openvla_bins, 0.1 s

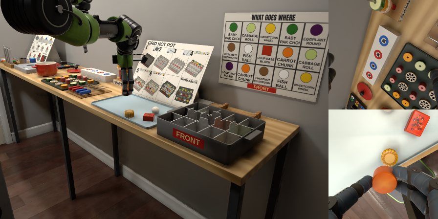R -148 -79 951, -1 94 35, 32 34 -88, 26, tips 0 -22 145, 12 21 146, -12 22 147. L -391 -373 1336, 16 61 77, -37 76 -53, 126, tips 0 75 145, 12 -74 147, -12 -74 147. Base. Camera 369, 1 -94 -35

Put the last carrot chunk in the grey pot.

140 132 118 128 142 133 22 128 128 128 128 128 128 128 128 128 128 128 128 128 128 128 255 128 128 128 128 128 128 128 128 128 128 128 128
